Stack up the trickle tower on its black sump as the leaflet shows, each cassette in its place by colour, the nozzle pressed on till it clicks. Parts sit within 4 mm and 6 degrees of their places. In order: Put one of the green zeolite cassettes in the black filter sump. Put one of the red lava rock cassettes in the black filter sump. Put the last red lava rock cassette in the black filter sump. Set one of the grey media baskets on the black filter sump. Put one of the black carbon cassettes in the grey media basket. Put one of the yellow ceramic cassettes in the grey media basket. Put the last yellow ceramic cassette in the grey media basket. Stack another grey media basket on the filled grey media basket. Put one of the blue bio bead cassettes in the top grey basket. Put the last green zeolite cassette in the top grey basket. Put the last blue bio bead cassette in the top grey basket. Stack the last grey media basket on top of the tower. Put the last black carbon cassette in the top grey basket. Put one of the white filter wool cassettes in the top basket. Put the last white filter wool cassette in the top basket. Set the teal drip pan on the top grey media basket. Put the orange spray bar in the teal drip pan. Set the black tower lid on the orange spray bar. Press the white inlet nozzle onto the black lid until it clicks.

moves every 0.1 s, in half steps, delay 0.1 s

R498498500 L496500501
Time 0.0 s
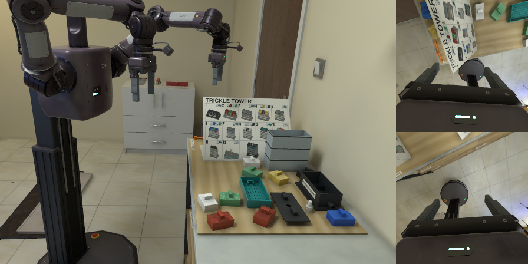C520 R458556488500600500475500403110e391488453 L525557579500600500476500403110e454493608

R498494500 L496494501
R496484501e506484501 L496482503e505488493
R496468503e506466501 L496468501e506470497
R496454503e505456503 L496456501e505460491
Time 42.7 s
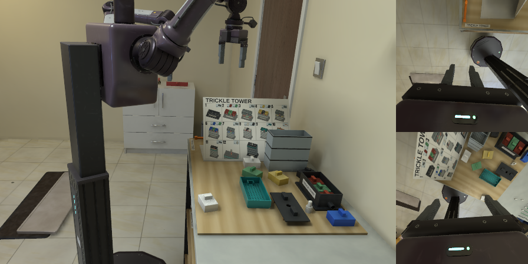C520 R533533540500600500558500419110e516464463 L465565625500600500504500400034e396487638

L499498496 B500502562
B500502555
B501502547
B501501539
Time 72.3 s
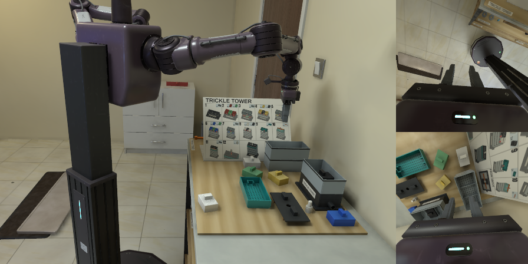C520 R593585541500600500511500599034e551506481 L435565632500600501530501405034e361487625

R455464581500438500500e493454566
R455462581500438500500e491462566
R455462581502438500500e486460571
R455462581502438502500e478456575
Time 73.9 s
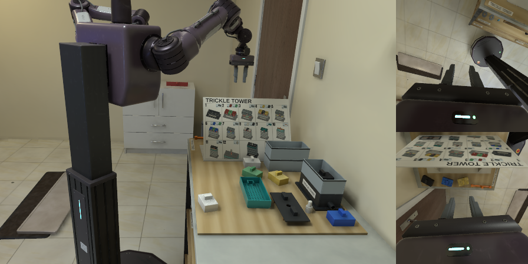C520 R555563615501600500403501478034e524487544 L434565633500600501530500405034e361487625

R495608507502492502500
R499618496502500500500e527574516
R501620496e525584514
R501620496e515586516
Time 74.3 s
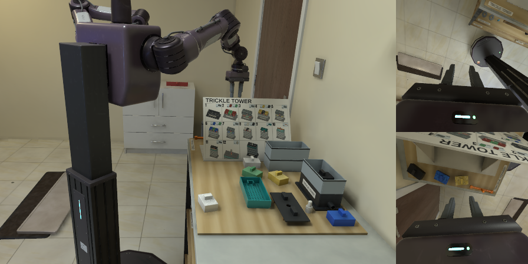C520 R553585619500600500406500466034e527499548 L434565633500600501530500405034e361487625

R499618496e505588517
R497610496e493588517
R497598496e485580519
R499574494
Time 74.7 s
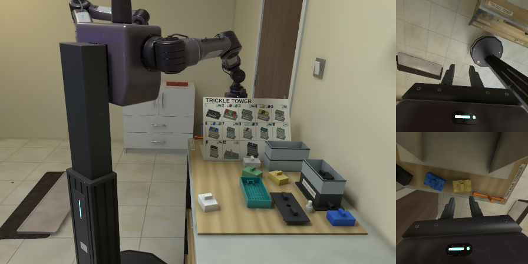C520 R553612619500600500406500467034e530517551 L434565633500600501530500405034e361487625

R499546494
R499522494
hold
hold
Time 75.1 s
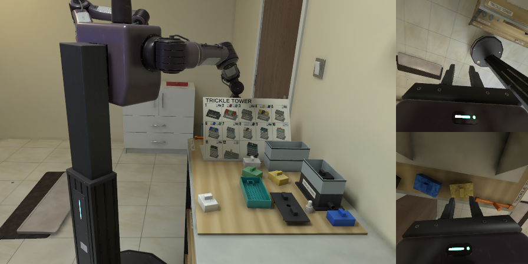C520 R553624619500600500406500467034e528526552 L434565633500600501530500405034e361487625

hold
hold
R501498494
R503498491
R502500489
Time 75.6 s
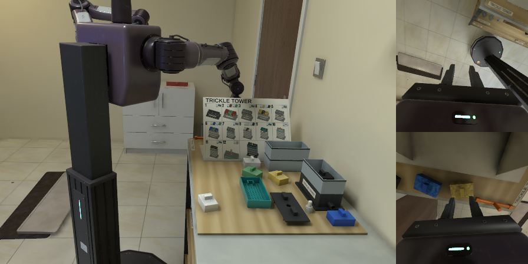C520 R553624619500600500406500467034e528526552 L434565633500600500530500405034e361487625

hold
R499498494
hold
hold
R497516492
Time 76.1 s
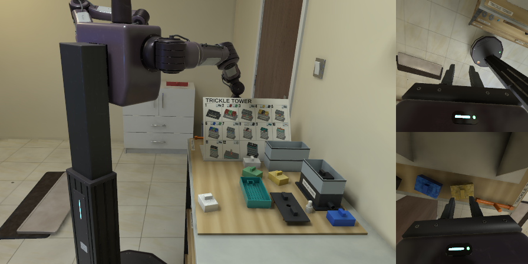C520 R554624618500600500406500467034e529525552 L434565633500600501530500405034e361487625

R497534492500502500500
R499540492
R499538494500500500500
R497530496
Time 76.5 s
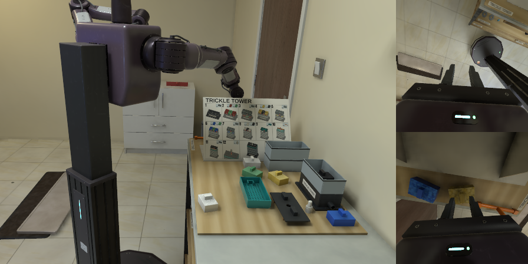C520 R554632618500600500405500468034e527530553 L434565633500600501530500405034e361487625

R497518496
R499506494
R499500492
hold
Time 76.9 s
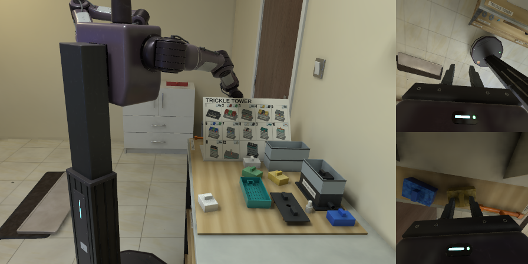C520 R553636618500600500405500467034e524534554 L434565633500600500530500405034e361487625

R499498494
hold
R497498494500500500466
hold
R499498494
hold
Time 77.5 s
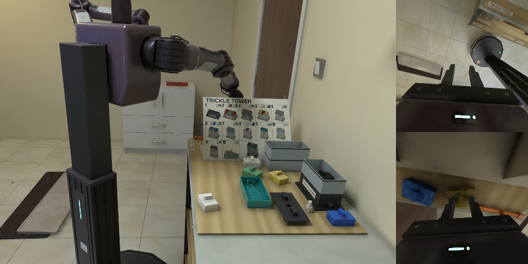C520 R553636618500600500405500467034e524534554 L434565633500600500530500405034e361487625

hold
hold
R499494494
R499472494
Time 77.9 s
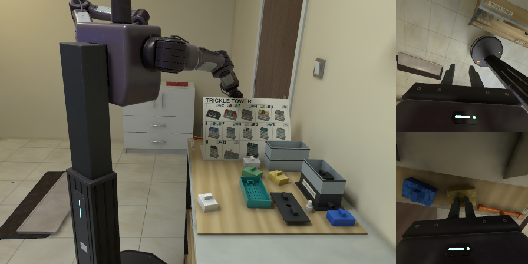C520 R553636618500600500405500468011e524534554 L434565633500600500530500405034e361487625

R499444494
R501414494
R503394491
R505382491500504502500
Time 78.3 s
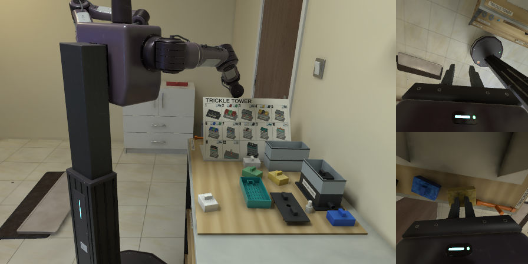C520 R554624618501600500405501467011e529525551 L434565633500600500530500405034e361487625

R507380493498506502500
R513380492498506500500
R515382491500504500500
R522382484500504500500
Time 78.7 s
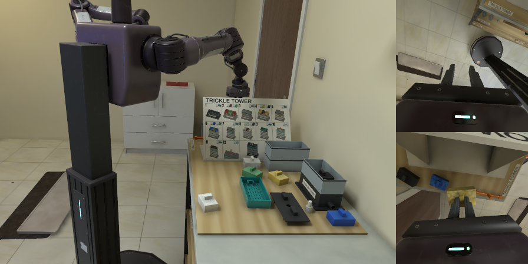C520 R556598617500600500404500471011e531510548 L434565633500600500530500405034e361487625

R529384479500506500500e476444502
R539392467500506500500e476442500
R546402451500504500500e484446491
R553424430500504500500e504450465
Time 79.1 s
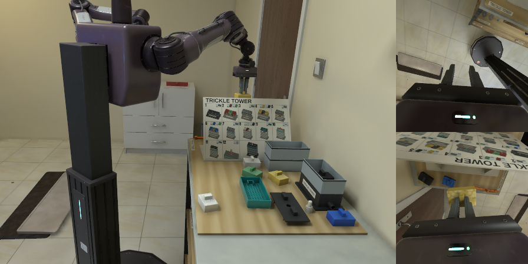C520 R563573614500600500403500474011e529496545 L434565633500600500530500405034e361487625

R557452409500506500500e525460443
R555480393500506502500
R548502386500506502500
R543518385498506500500
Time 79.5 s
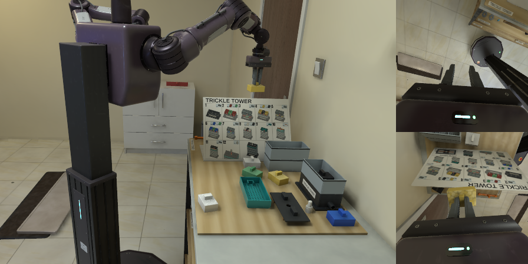C520 R575561596500600500402500478011e535485530 L434565633500600500530500405034e361487625

R540526388498504500500
R536532390500504500500
R534536391500506500500
R534538391500506500500
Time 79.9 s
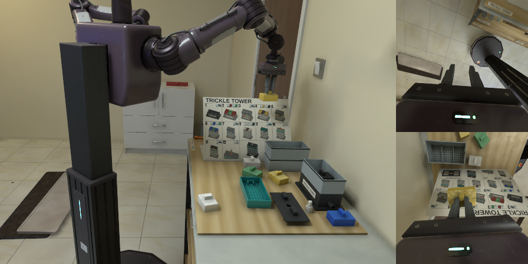C520 R585567571500600500402500482011e544486508 L435565632500600500530500405034e361487625

R536540392500504500500
R537542394500504500500
R539542396498506498500
R541542398498506498500
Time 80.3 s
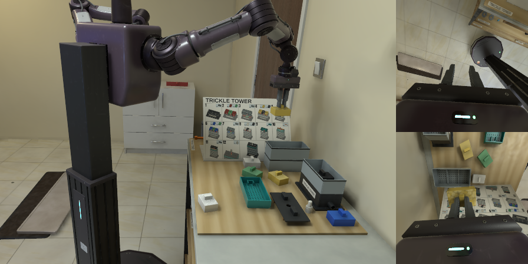C520 R593576547499600501401500485011e547491489 L435565632500600501530500405034e361487625

R546540399500506500500
R548542399
R550542402500504498500e507550468
R553544404500506498500e509554480
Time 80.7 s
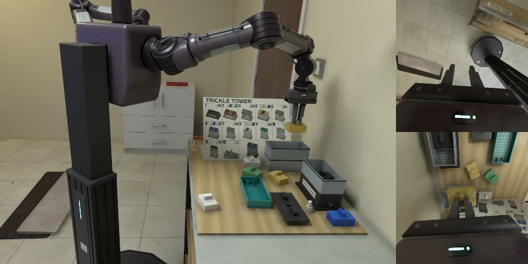C520 R604586525499600500401499489011e549501477 L435565632500600501530500405034e361487625

R551546408500506500500e510544498
R546546425500504500500e510536512
R535544443498504498500
R519536468
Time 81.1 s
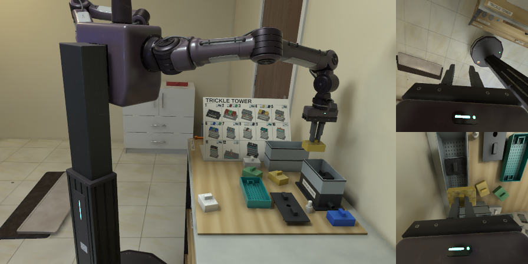C520 R616597505499600501400499493011e550511474 L435565632500600501530501405034e361487625

R504526489
R498512498
R496502501
hold
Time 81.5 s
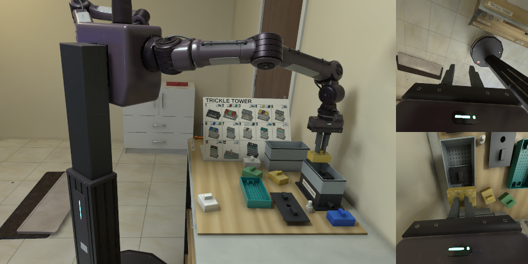C520 R619604501500600500400500494011e551514476 L435565632500600501530501405034e361487625

hold
hold
hold
hold
R494496501
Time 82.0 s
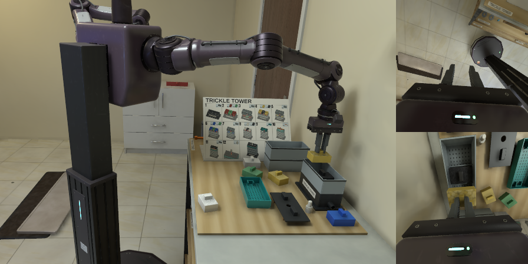C520 R619604501500600500400500494011e551514476 L435565632500600501530501405034e361487625

R492496501
R492496501
hold
R496496501
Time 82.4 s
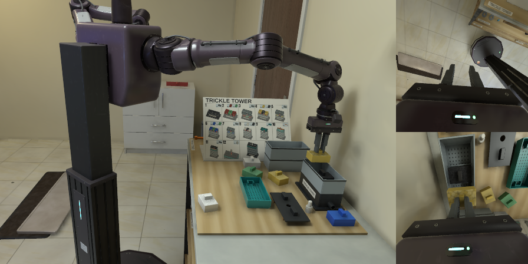C520 R618604501500600500400500494011e551514476 L435565632500600501530501405034e361487625

hold
R496498501
R496512501
R498526502502500500500e505520507
R498534502
R498536500
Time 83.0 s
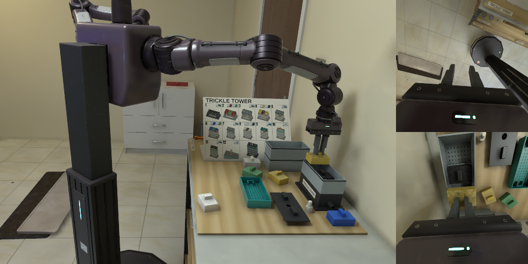C520 R619607502500600500400500494011e552516476 L435565632500600501530501405034e361487625

R496536501500500498500
R496534499
R496528499e504524510
R496520501e504518511
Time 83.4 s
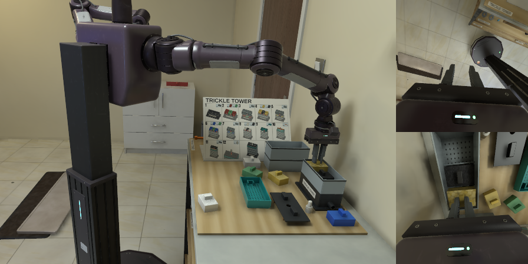C520 R619616502500600500400500494011e552520478 L435565632500600501530501405034e361487625

R496512499500502500500
R498502500
R496498501
hold
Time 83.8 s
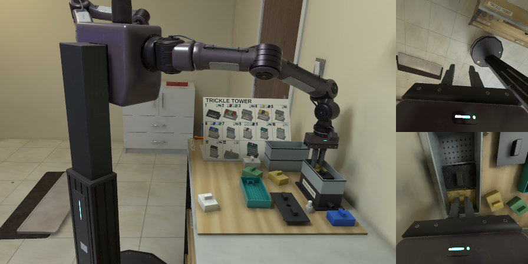C520 R619620502500600500400500495011e553522479 L435565632500600501530501405034e361487625

hold
R496498499500500500523
hold
hold
hold
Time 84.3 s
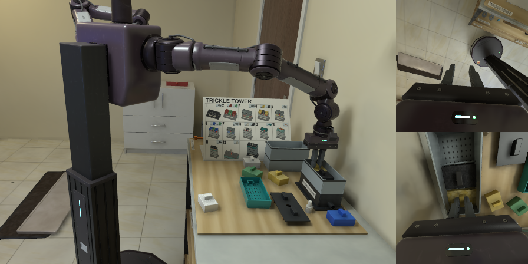C520 R619620502500600500400500495013e553522479 L435565632500600501530501405034e361487625

hold
hold
R496494501
R496482501
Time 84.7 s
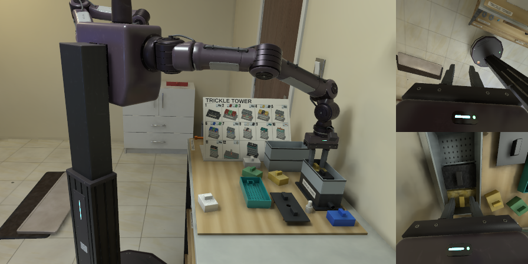C520 R619620502500600500400500495034e553522479 L435565632500600501530501405034e361487625

R496468499
R496454499
R496448499
R496456499
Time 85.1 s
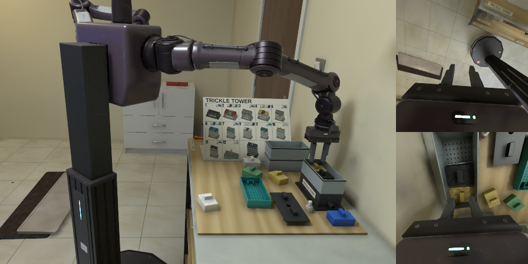C520 R619612502500600500400500495034e552520477 L435565632500600501530501405034e361487625

R496468499
R496482501
R498492500
hold
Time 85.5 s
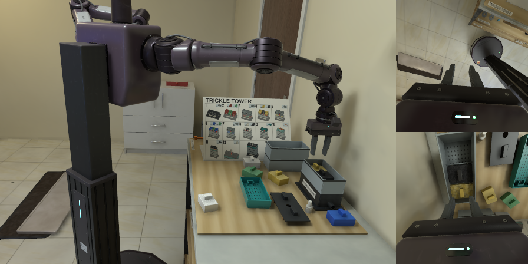C520 R619607502500600500400500495034e552517476 L435565632500600501530501405034e361487625

hold
B499499499
B494494493
B484484481
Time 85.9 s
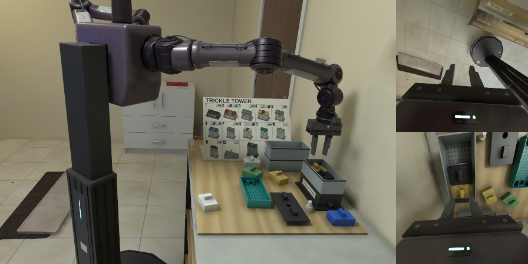C520 R619607501500600500400500496034e552517476 L435565632500600500530500404034e361487625

B473474469
B468469463
B469470464
B476476472
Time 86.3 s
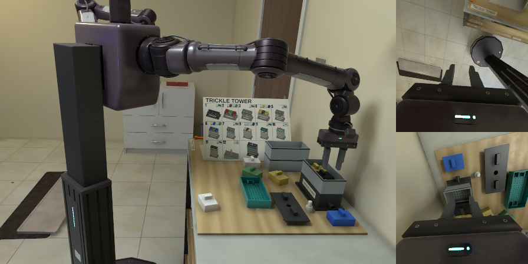C520 R617607465500600500400500505034e549517450 L447564613500600501520501402034e371487615

B487488486
hold
hold
hold
